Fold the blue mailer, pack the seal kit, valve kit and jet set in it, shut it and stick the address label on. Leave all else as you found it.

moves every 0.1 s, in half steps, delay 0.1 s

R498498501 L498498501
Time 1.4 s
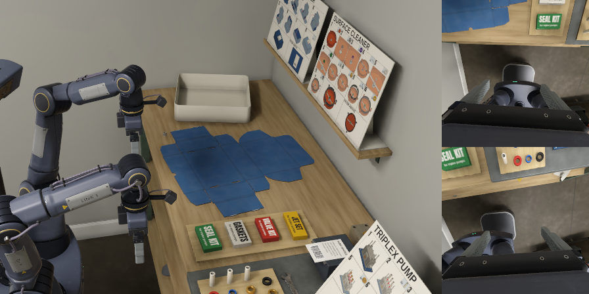C533 R454759529500600500519500402110e382718504 L442741615500600500519500402110e377715643

R498494501 L498494501
R496482502e500484500 L496484500e500484500
R496466500e498466501 L496468500e498466501
R496452500e500456500 L496452500e500456500
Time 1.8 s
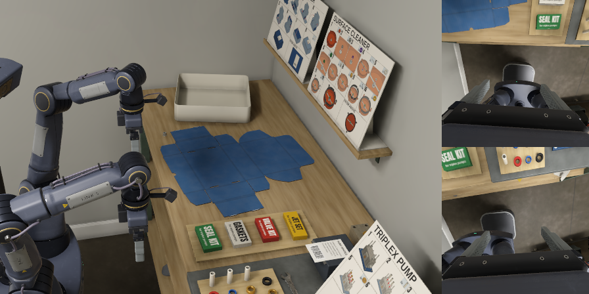C533 R454755529500600500519500402110e382715504 L442737615499600500519500402110e377712643

R498448501e502458499 L498448501e501458493
R498450501e503458501 L500450500e501456493
R498454501e500456500 L498454501e498456496
R498456501e500456500 L496456502e499456503
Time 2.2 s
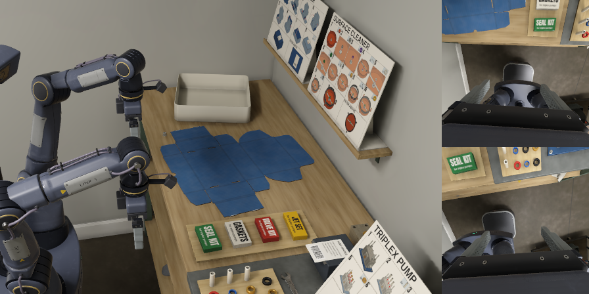C533 R454744529500600500519500402110e383705504 L442727615499600500519500402110e377703642

R498456501e500456500 L496456502e499456503
R497458499e500458500 L498456501e501458502
R497462499e497456499 L497460499e500456504
R496474502e496464500 L496474500e497464508
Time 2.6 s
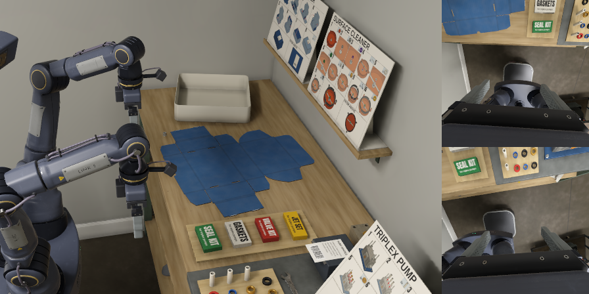C533 R454736529500600500519500402110e383698504 L442719615500600500519500402110e377696642

L496490502
hold
hold
hold
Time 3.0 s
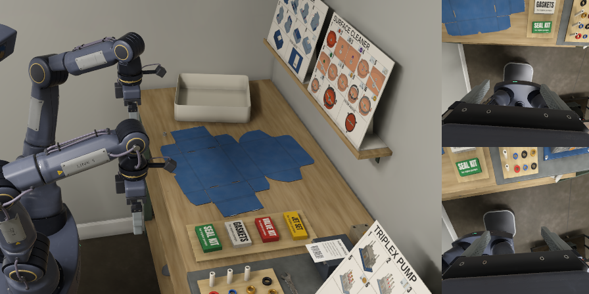C533 R454735529500600500519500402110e382694504 L442717615499600500519500402110e377691644

hold
B501501500
B506507502
R498498501 B514516504
B522525505
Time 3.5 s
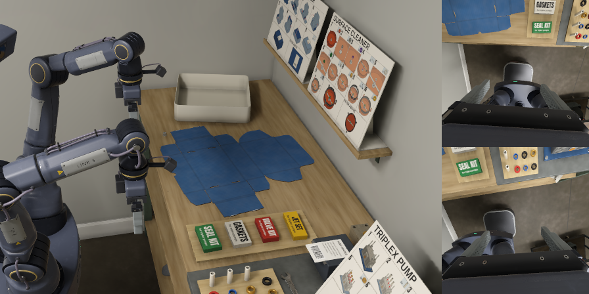C533 R455734531500600500520500402110e385694508 L442717617500600501519501402110e379691647

B530534507
B535540509
B539545510
B542549510
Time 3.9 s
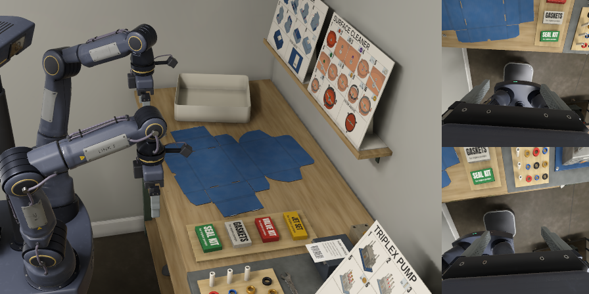C533 R466734551500600500522500402110e397694528 L452717637500600500522500402110e388691667

B543550511
B542549511
B540546510
B536542509
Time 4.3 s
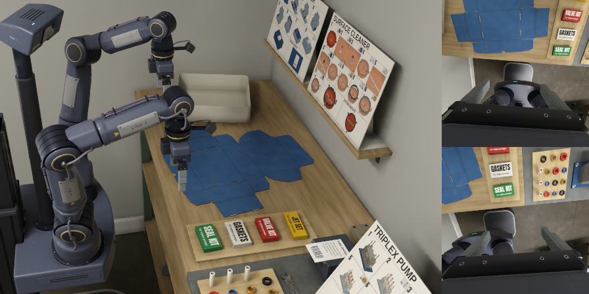C533 R479734576500600500525500403110e409694547 L462717661499600500524500403110e396691685

B531535508
B525529507
B517519504
B509510502
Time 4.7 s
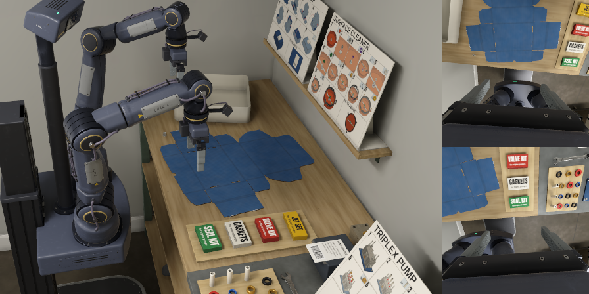C533 R490734599500600500527500404110e421694568 L471717683499600500527500404110e404691707

hold
hold
hold
hold
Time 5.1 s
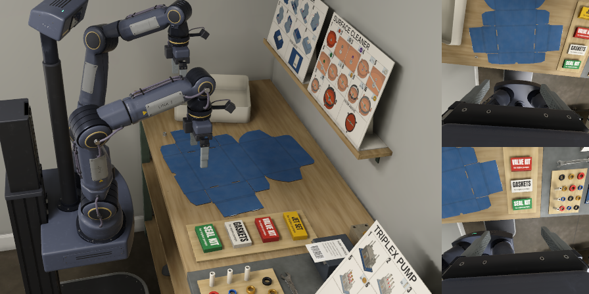C533 R491734599500600500527500404110e421694569 L471717684500600500527500404110e405691707

hold
hold
hold
R510526542507480496490 L492534502500518500460
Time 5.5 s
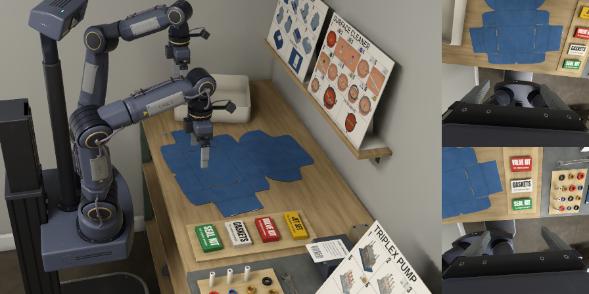C533 R491734600500600500527500404110e422694569 L472717685499600500527500404110e405691707

R524554584513460494500 L486572503500536500460
R531566603514450493500 L484588504500544500460
R529564602516450492500 L484584504499544498460
R528564600518450491500 L483584502499542498460
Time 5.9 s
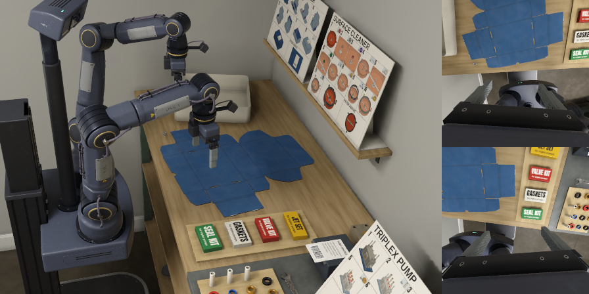C533 R497745616502600509553506415102e430694571 L470732685499600500502500400085e398691713

R529564602518450491500 L481584503500542500460
R529566604518450491500 L483584502500544500460
R530566601518452491500 L486584503500544500460
R530568601518450491500 L483586502500544500466
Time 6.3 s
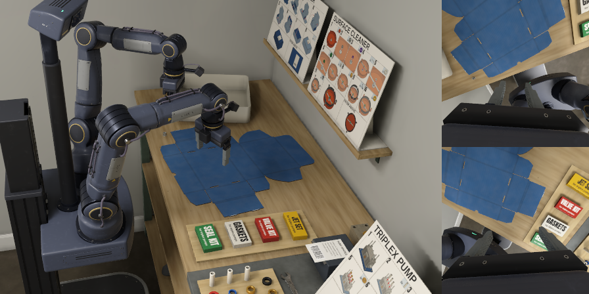C533 R503759638502598522580511441100e444697575 L467750685500600500470500405027e394692716

R529566602518450491500 L483584502500542500500
R529566604518450491500 L483584502499544498500
R531566603518450491500 L483586502499544498500
R530564601517450489500 L483584502500542500500
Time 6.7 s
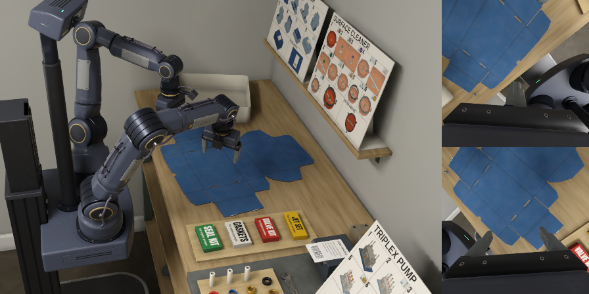C533 R510774659497594533596512474100e463704583 L464769686500600500441500419000e394692717

R531566603517450489500 L483586502500544500500
R530564601518450491500 L483584502500544500500
R530564601518452491500 L483584502500542500500
R530564601518452491500 L483584502500542500500
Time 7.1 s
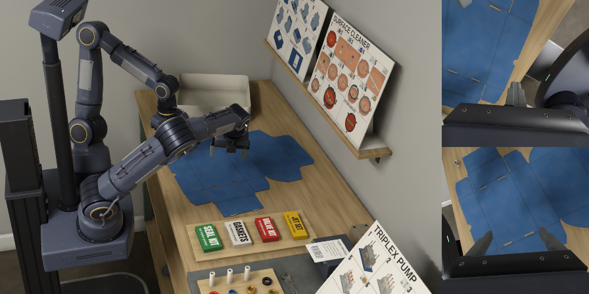C533 R516788680489590542599507512100e481719595 L460787686499600500419500442000e399692716

R528562596516454492500 L485578501499540498500
R518540558511470495500 L489548501499526498500
R505514520
R500498500 L496498497
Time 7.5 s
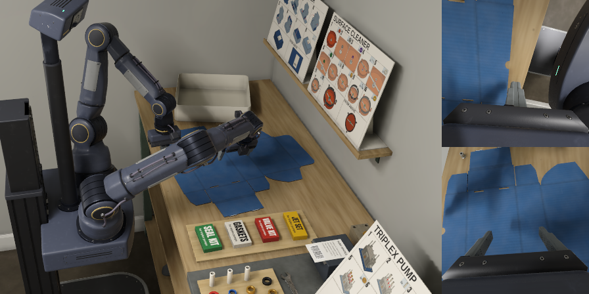C533 R521798696480587546592501538100e489732605 L458801687500600500407500463000e404693716

hold
hold
hold
R497498499
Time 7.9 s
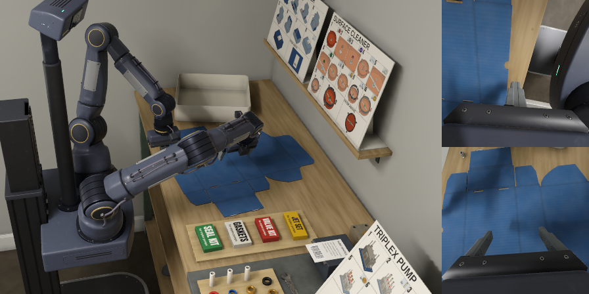C533 R521798696481587546593500538100e489732605 L458801687500600500407500462000e404693716

R497496499
hold
hold
hold
R493526508 L499526503
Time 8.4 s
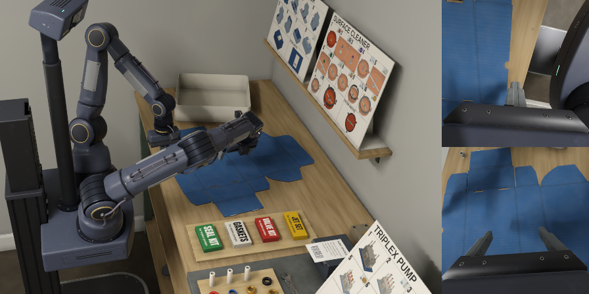C533 R521798696481587546593500538100e489732605 L458801687500600500407500462000e404693716

R487550515 L502550504
R490552512 L502550504
R496536504 L498534501
R497528499 L496520500
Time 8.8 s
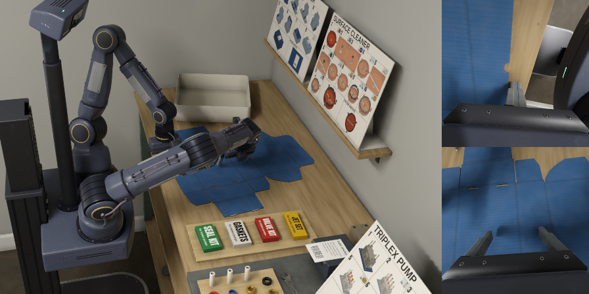C533 R520808698481587546593500538100e491735607 L458810687500600500407500462000e411694714

R497526499 L497510499
R497518499 L499506498
hold
hold
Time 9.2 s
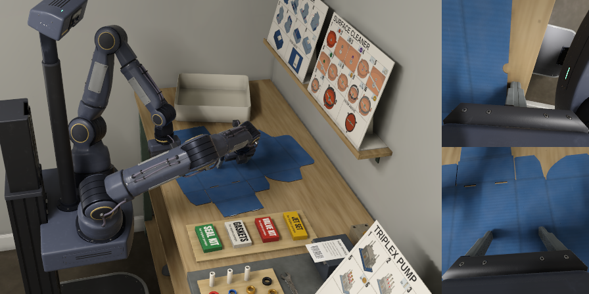C533 R520809698481586547593500538100e492736607 L458811687500600500407500462000e413694714

R497520499 L507504501
L513502503
L518502504
L513500504
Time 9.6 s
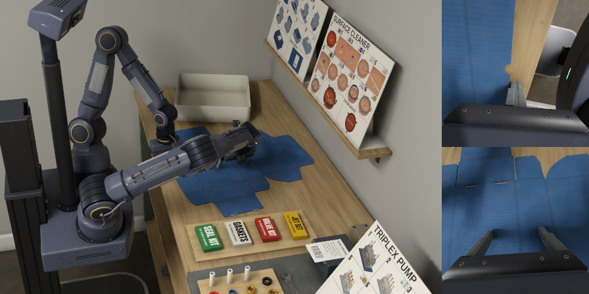C533 R520809698481586547593500538100e492737607 L459811688499600500408499462000e414695714

L512492505
L506480504
L508468503
L511466504
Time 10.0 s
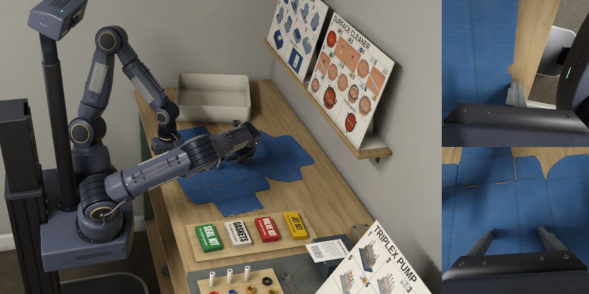C533 R520809698481586547593500537100e492737607 L461808688499600500407499462000e412694714

L516462505
L521460507
R495522498 L527462509501500497500
L532464511
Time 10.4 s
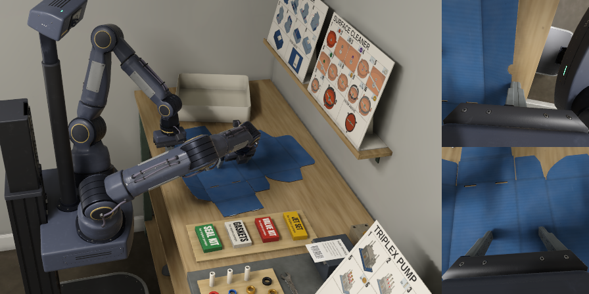C533 R520809699481586548593500537100e492737607 L463801690498600500407498462000e409694716

L540468513
L546474517
L561484523e525506492
L572498527
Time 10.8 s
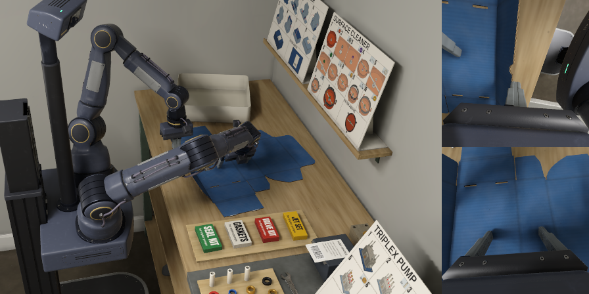C533 R520809698481586548593500537099e492737607 L472794693498600500407498462000e410694715

L566510525
L556510523
L548516521
L543524519
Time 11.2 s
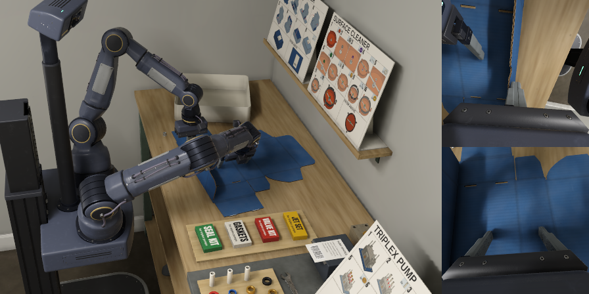C533 R520809698481586548593500537099e492737607 L484796697499600500407499462000e420697715

L538534517
L532540515
L523546511
L515546508
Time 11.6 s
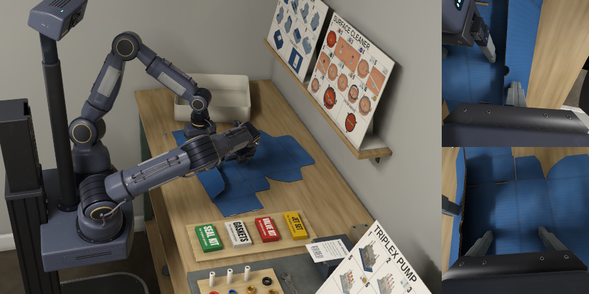C533 R520809698481586548593500537099e492737607 L490802700500600500407499462000e426700714

L502516504
L485478496
L460458487
L437448480
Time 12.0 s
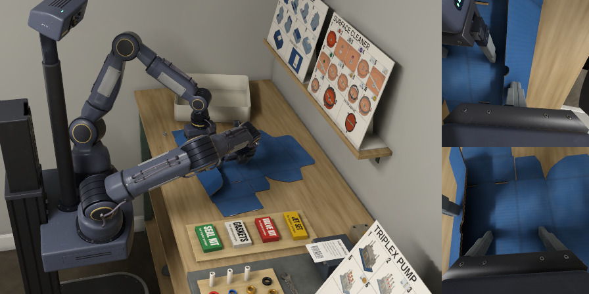C533 R520809698481586548593500537099e492737607 L487799699500600500407500462000e423699715

L422444492
L417444512
L416460537
L416476555
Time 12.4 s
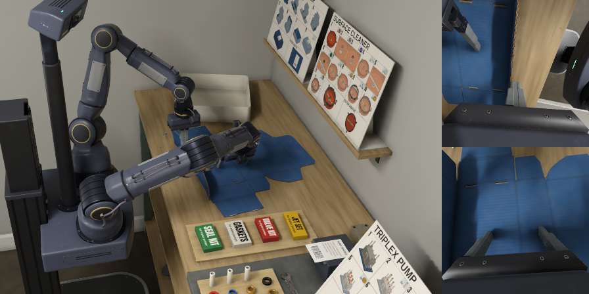C533 R520809698481586548593500537099e492737607 L470788701500600500407500462000e403694719

L422494568
L423510574
L430532571
L440546559
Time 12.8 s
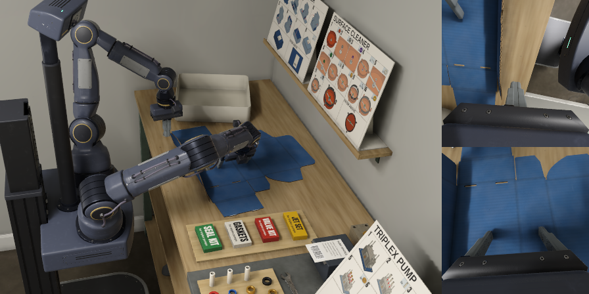C533 R520809698481586547593500537099e492737607 L455790716500600499407500462000e387693722

L462534535
L486512512
hold
hold
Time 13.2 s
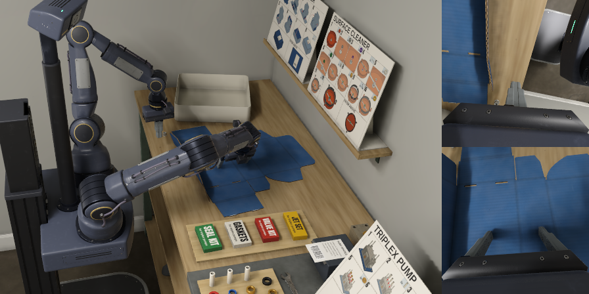C533 R520809698481586547593500537099e492736607 L450795720500600500407500462000e385694722

L502538499
L506572504
L534564514
L564528526
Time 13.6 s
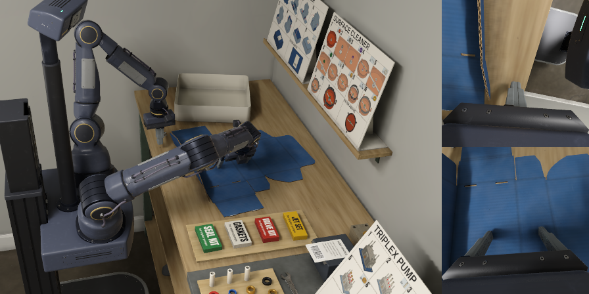C533 R520809698481586547593500537099e492737607 L451805721499600500407499462000e391694723

L572510533
L565502532
L564498522
L571498507
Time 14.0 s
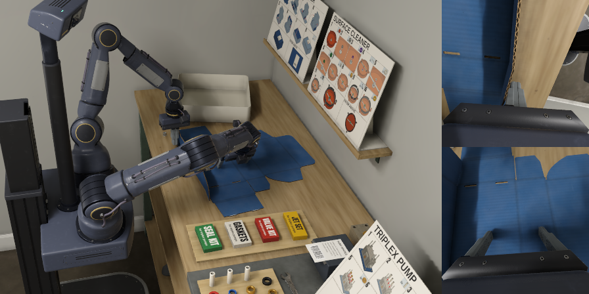C533 R520809698481586547593500537099e492736607 L468807728499600500407499462000e409697724

L572498487
L564498466e553512480
L548500449
L532500439
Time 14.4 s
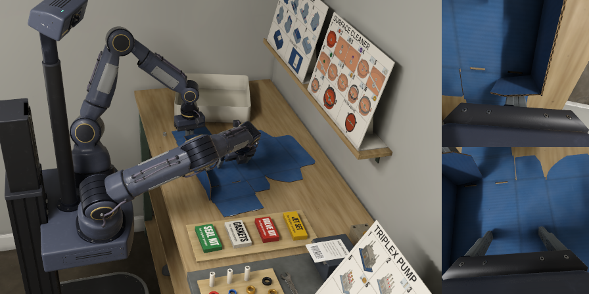C533 R520809698481586547593500537100e492736607 L481807722499600500407499462000e420699721

L513498437
L497498441
L484500450
L481500462
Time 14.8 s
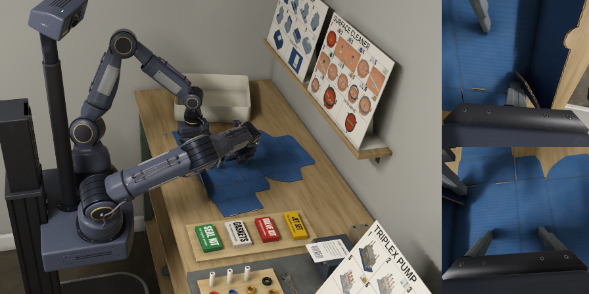C533 R520809698481586548593500537100e491736607 L482807710500600500407500462000e422699717

L497500508
L515498553500496500500
L512486581500472500500
L499474583500448500500
